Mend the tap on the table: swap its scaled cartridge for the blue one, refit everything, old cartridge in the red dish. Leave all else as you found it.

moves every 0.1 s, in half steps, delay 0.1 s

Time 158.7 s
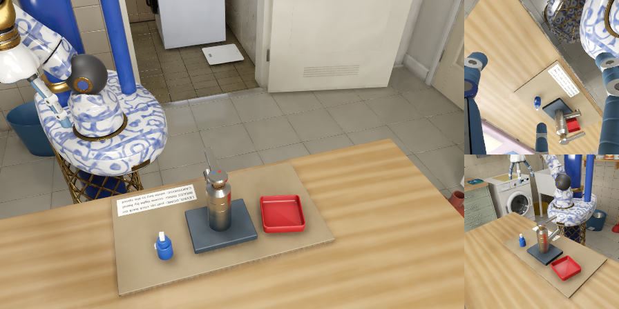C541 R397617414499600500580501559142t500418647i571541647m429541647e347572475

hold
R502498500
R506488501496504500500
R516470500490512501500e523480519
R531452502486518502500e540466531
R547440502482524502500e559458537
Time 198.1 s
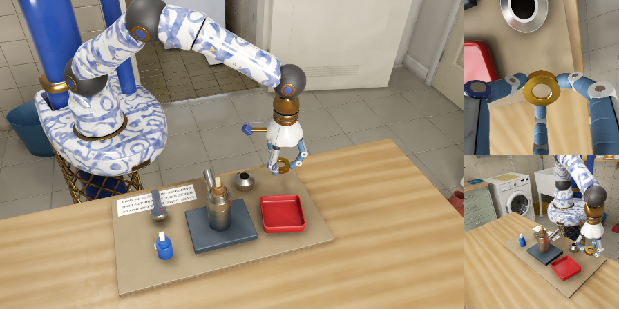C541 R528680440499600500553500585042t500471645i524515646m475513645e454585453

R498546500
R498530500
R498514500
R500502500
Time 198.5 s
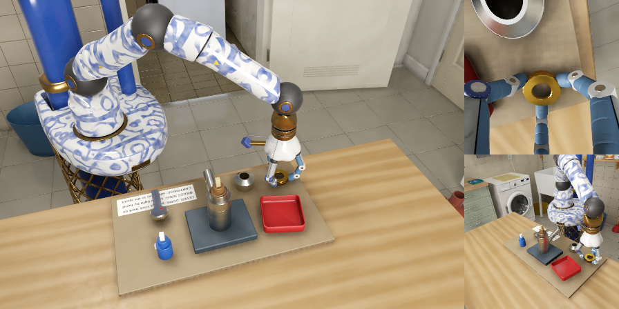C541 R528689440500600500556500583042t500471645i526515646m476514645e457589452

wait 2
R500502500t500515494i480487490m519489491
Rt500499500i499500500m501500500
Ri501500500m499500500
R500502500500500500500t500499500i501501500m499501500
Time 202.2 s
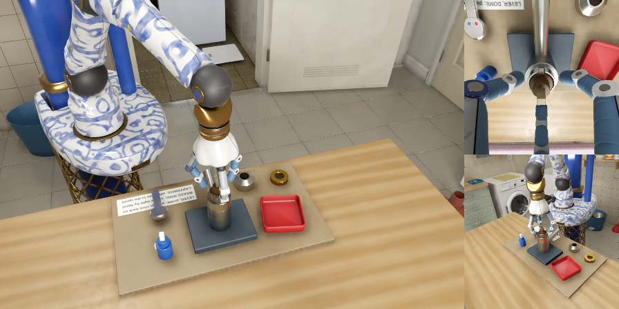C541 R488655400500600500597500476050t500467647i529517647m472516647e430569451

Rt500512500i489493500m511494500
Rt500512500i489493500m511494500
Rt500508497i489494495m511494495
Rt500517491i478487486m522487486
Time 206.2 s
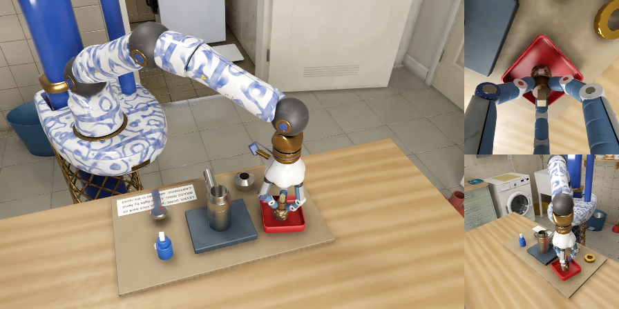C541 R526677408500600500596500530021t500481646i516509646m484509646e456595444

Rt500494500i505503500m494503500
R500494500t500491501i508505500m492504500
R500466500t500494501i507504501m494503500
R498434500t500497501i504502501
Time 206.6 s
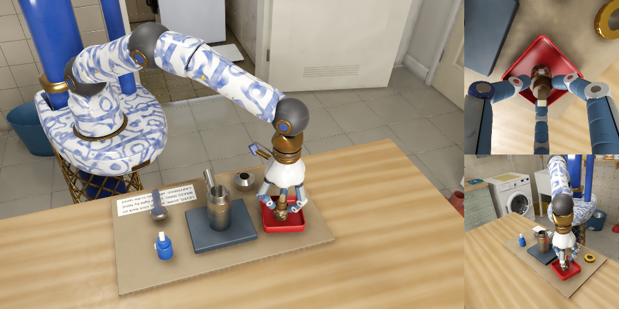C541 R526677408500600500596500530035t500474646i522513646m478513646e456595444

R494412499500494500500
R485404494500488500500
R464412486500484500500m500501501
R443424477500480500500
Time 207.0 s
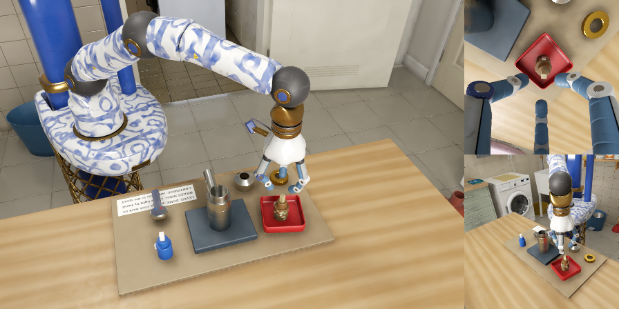C541 R523658407501600500594500535039t500472647i524514647m476514646e453590445

R424446469500476500500
R411470465500472502500
R405486463500470502500
R405494463500468500500
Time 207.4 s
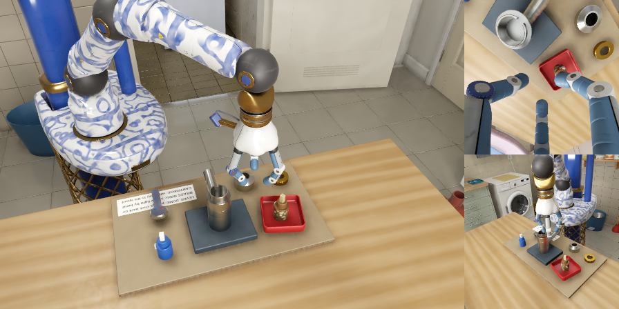C541 R506648400500600500585500552040t500472647i524514647m476514647e440579445

R405498461498468500500
R403500462498468500500
R403500462500468500500
R403500462500468500500
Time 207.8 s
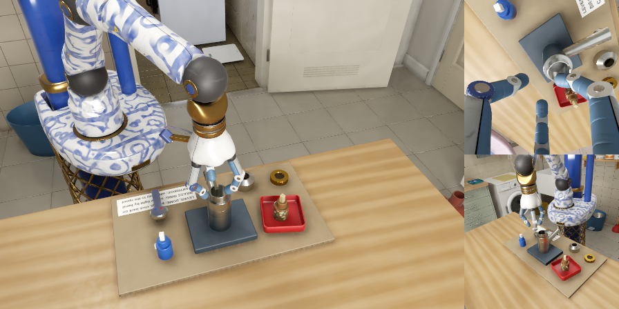C541 R485648392501600500570500572040t500472647i524514647m476514647e426571445

R405504463498470502500
R409516465498472502500
R421540467500476500500
R436564474500482500500
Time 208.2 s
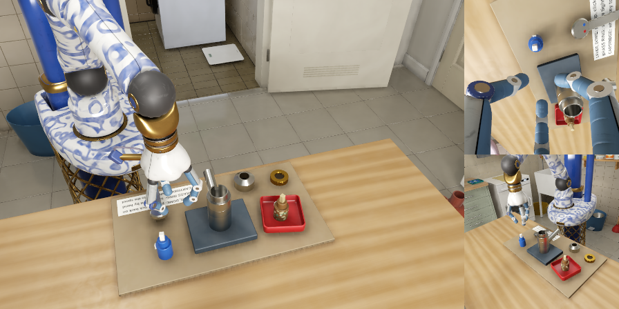C541 R464650384500600500552500585040t500472647i524514647m476514647e415568445

R464568486500488502500
R485558496498492502500
R496534499498496500500
hold
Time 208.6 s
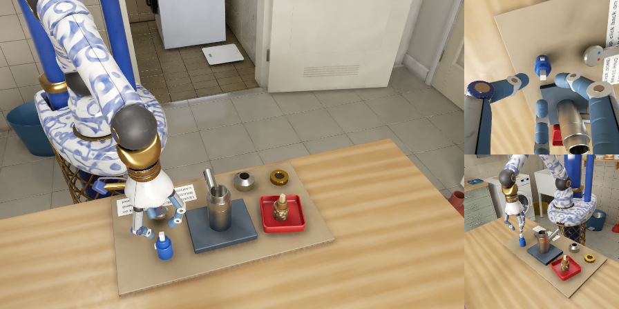C541 R457664381500600500544500590040t500472647i524514647m476514647e412569441

hold
hold
hold
hold
R502518502500498500500
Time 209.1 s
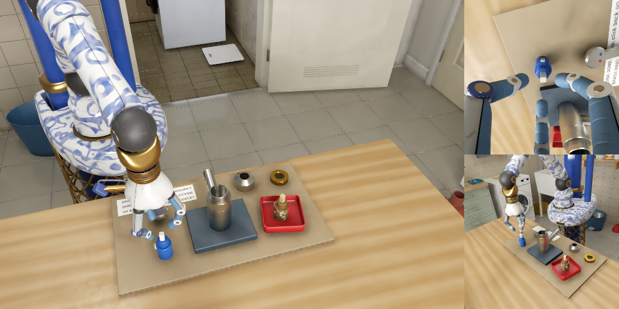C541 R457664381500600500544500590040t500472647i524514647m476514647e412570441

R502536504500496500500
R502544504
R500542502500498500500
R500538500
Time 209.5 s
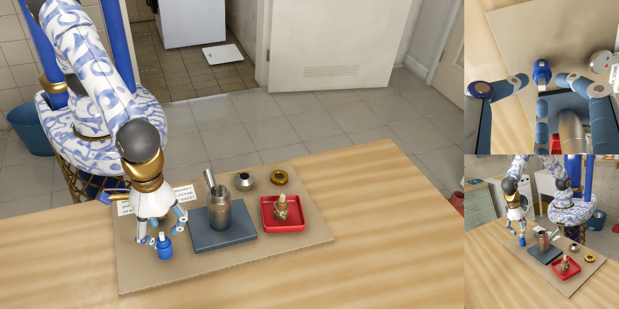C541 R458672382500600500542500591040t500472647i524514647m476514647e413571439

R500532500
R500518502
hold
hold
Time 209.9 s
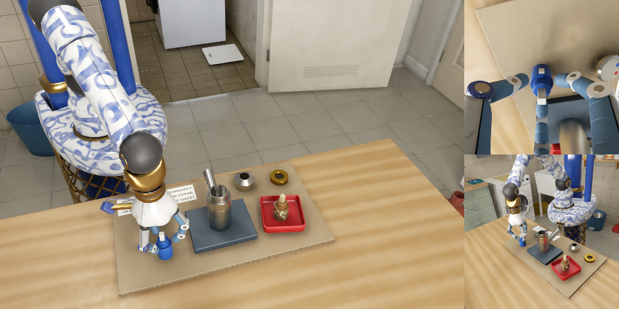C541 R458677382500600500542500591040t500472647i524514647m476514647e414573436

hold
Rt500503500i498499500m503498500
R500500500t500508500i493496500m508495500
Rt500512500i490494500m511493500
Rt500508500m505497500
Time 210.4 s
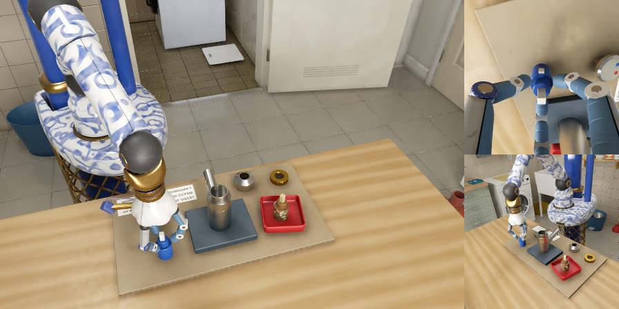C541 R458677382500600500542500591030t500478647i521512647m481512647e414573436

Rt500505498i494496497m507496497
Rt500508496i489494494m513492493
R500496500t500511494i487493492m515491491
R500474500t500510495
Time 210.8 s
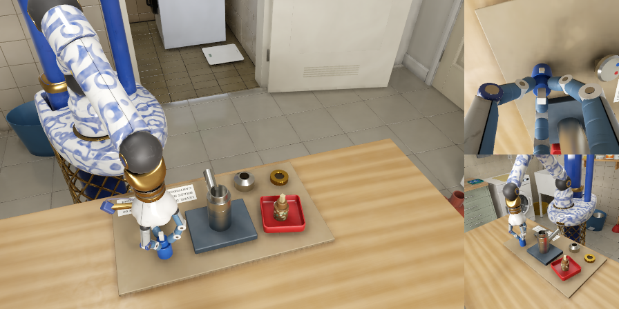C541 R458677382500600500542500591019t500483646i515509646m485509647e414573436

R500448500500504500500i488494494
R502424502500520500500
R506410503500540500500t500510495i487493493m514491492
R517406510502558500500t500512494i485492492m516490490
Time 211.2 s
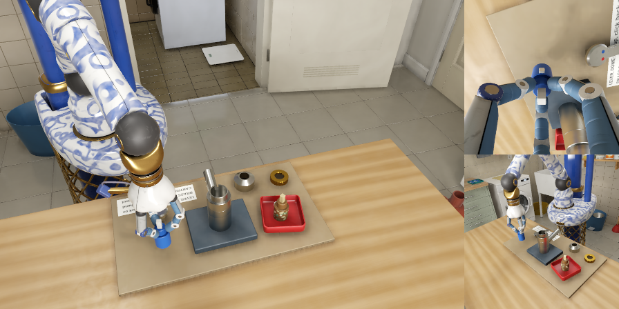C541 R458665382500600500552500586018t500483646i515509646m485509646e413570440

R528410519502570502500t500514493i483491491m518489489
R543420525502578502500i482491490m519488488
R557432533502582502500
R570450542502582500500
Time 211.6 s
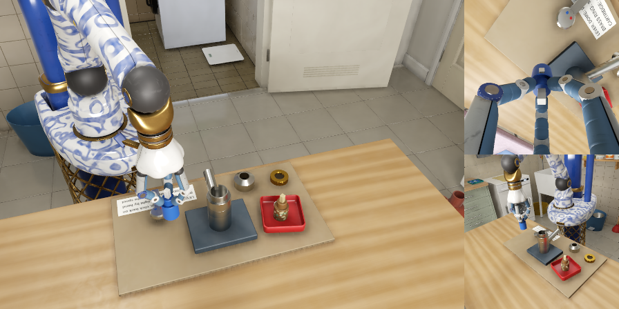C541 R466646386500600500589500546018t500483646i515508645m485509646e416566448

R576468547502580500500
R581484549502572500500
R576498545502560500500
R555516534502540500500
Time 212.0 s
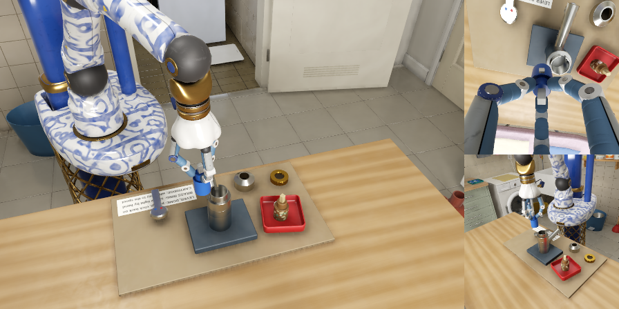C541 R482640396500600500600500491018t500483646i515508645m485508646e423566452

R533526520502524500500
R513518508
R504506501500502500500t500509496i489494495m513492493
hold
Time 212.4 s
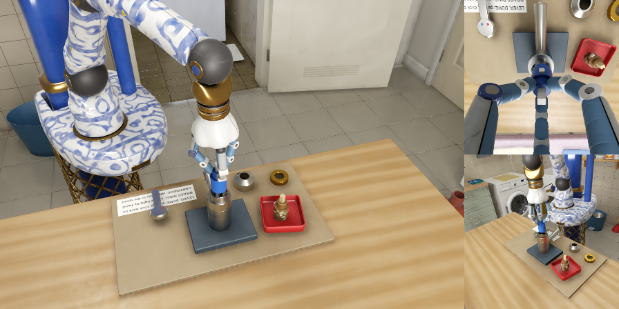C541 R489644400500600500597500475018t500483646i515508645m485508646e428568452

Ri488494494
R498500500t500510495
R498502500498500498500
R498506500496502499500
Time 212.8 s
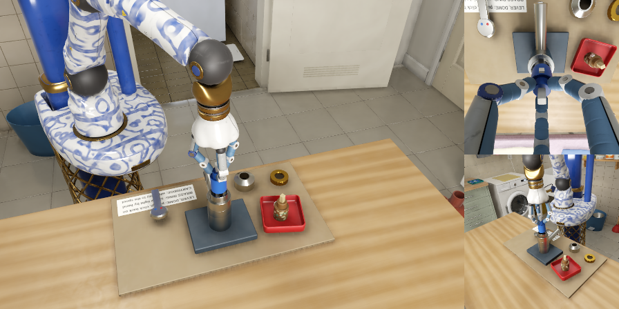C541 R489644400500600500597500476018t500483646i515508646m485509646e428568452

R498510502
R498514500
R498518500
R498520500
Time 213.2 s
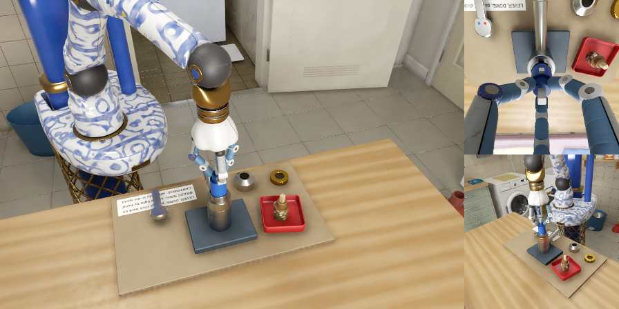C541 R488647400500600498597499475018t500483646i515509646m485509646e428567453

R500514500
hold
hold
hold
R500512500
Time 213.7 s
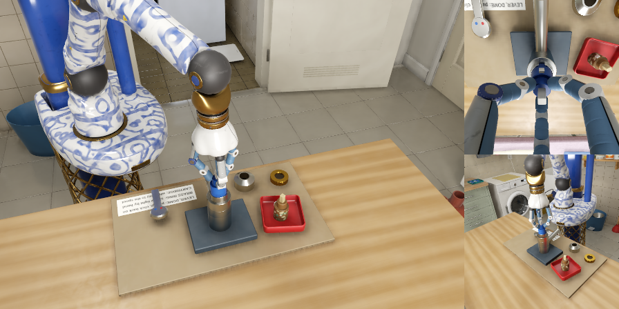C541 R488649400500600498597499475018t500483646i515509646m485509646e428568452

R500526500
R500532500
R500530500
R500518500
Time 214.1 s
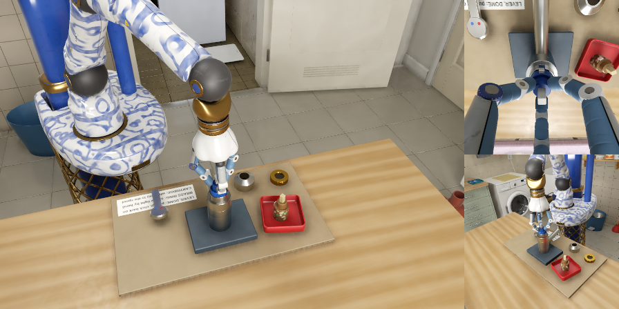C541 R488654400500600498597499475018t500483646i515509646m485509646e429568452

Ri488495494m512491493
Rt500511495i486493493m514489492
Rt500512494i484492491m516488490
Rt500514493i482491490m518487488
R500498500
R500494500
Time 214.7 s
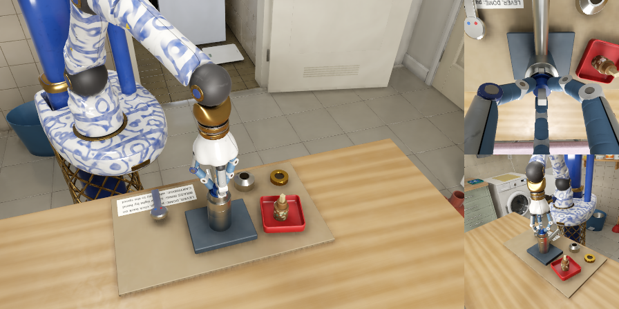C541 R488656400500600498597499475018t500484645i515509645m485508646e429569451

R500494500t500512495i486493493m516490491
Rt500509496i489495494m513492493
R498504500
R500510500
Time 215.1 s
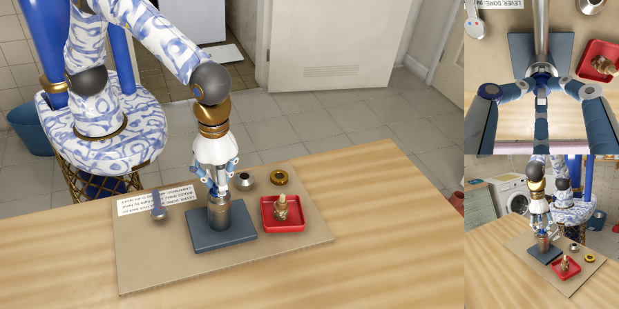C541 R488655400500600498597499475018t500483646i515509645m485508646e429569451

R500508500
Rt500511494i486493493m515490491
Rt500513494i484492492m517489490
Rt500514493i482491490m518488488
Rt500510495i487493493m514491492
R500502500t500503499i495498498m505497498
R500498500t500499500i501500500m499500500
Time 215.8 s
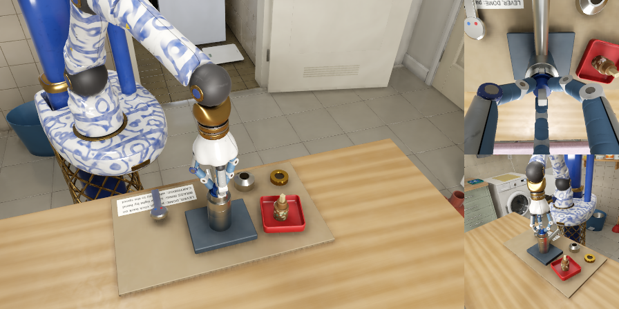C541 R488656400500600498597499475018t500484645i515509645m485509646e429569451

Rt500499500i501501500m499500500
Rt500498500i501501500m499501500
Rt500498500i502501500m499501500
Rt500495500i504502500m495503500
Rt500495500i505503500m495503500
Rt500496501i503502501
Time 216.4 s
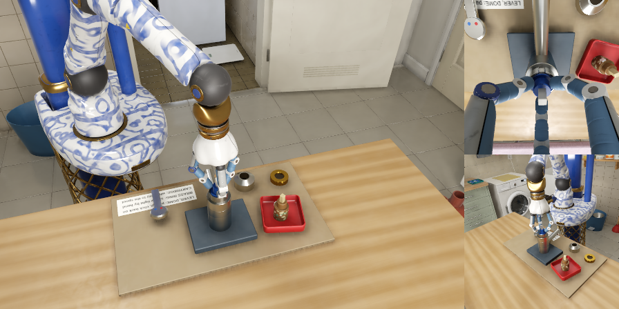C541 R488655400500600498597499475026t500479646i518511646m482511646e429569451

R500494500t500496501i503502501m497502500
R500466500t500491501i507504501m493504501
R502438504500498500500t500487500i511506500m489506500
R519430520500488500500t500488500i511506500m489506500
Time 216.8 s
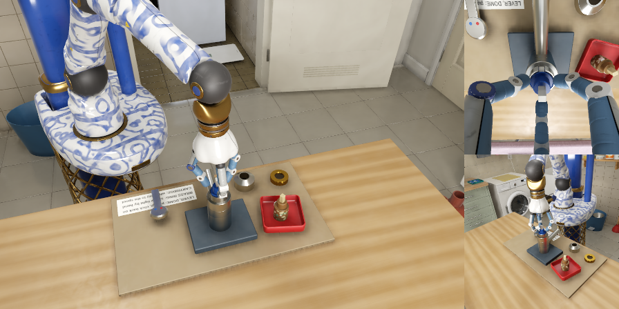C541 R488652400500600498597499475039t500472647i524514646m476514647e429568452

R541440541500476502500
R560466559500466502500
R569490572502458500500
R574500576502450500500
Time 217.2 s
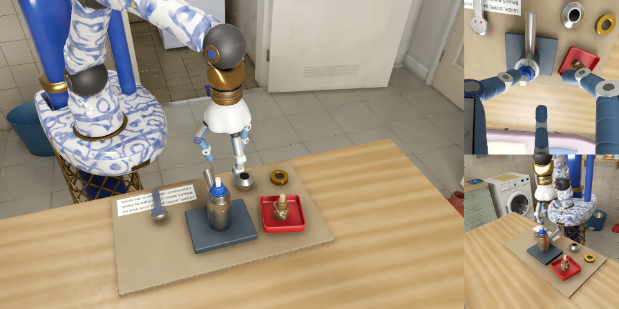C541 R496640408500600498600500491063t500461647i534520647m466520647e430567455

R574502576500444500500
R574510574500440500500
R571522572502440500500
R565540567502440500500
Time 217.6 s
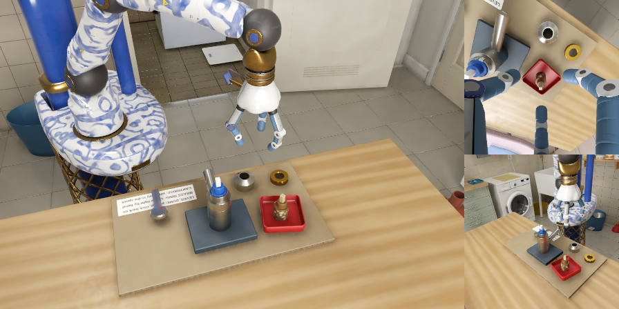C541 R513641425499600499595501532063t500460647i534520647m465520647e439571457

R556560560500440498500
R544578545500444498500
R532590530502448498500
R518598518502454498500
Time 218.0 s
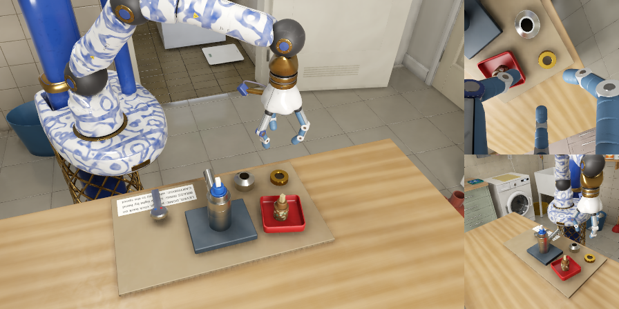C541 R525654438499600499571501570063t500460647i534520647m465520647e448578456

R507598509500462498500
R502584504500474498500
R500564500500486498500
R498534498500494500500
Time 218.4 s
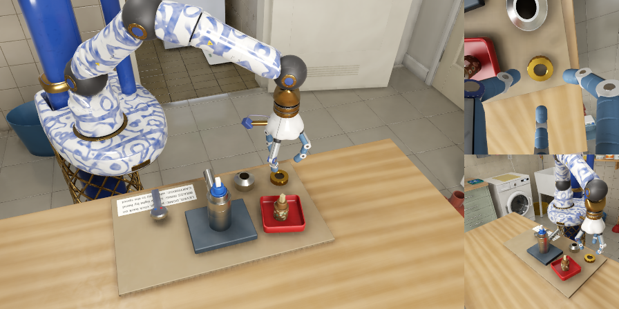C541 R528674440500600500548500588063t500460647i534520647m465520647e453584453

R498510498500498500500
hold
hold
hold
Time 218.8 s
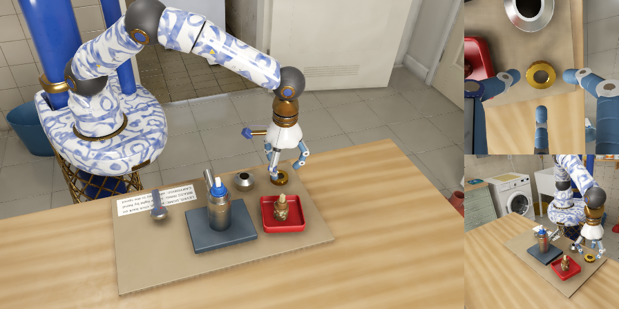C541 R528679440500600500545500589063t500460647i534520647m465520647e454586452

hold
R500520500
R500538500
R500542498
R500536498
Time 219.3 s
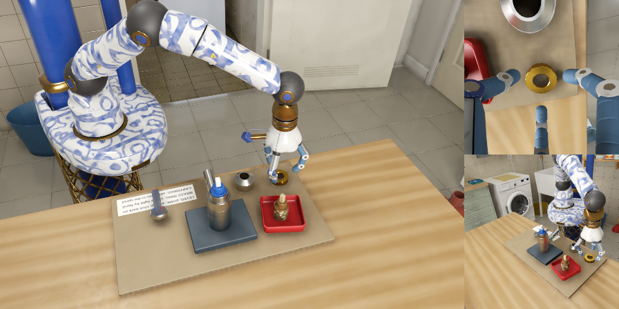C541 R528683440500600500545500589063t500460647i534520647m465520647e455587451

R500522500
hold
hold
hold
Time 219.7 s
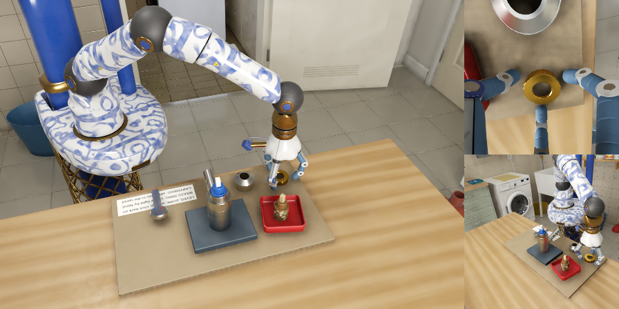C541 R528688440500600500545500589063t500460647i534520647m465520647e456590451

Rt500506500i495497500m505497500
Rt500511500i490495500m510495500
Rt500512500i490494500m510494500
Rt500511500i490494500m511494500
Rt500503498i496497498m503498498
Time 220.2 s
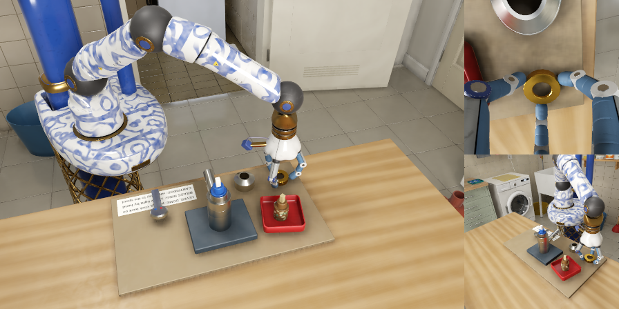C541 R528688440500600500545500589047t500469647i527516647m473516647e456589451

Rt500508496i488492495m511494495
Rt500513494i483489492m516490492
Rt500515494i482489491m518490492
R498482500t500515494i481488491m518490492
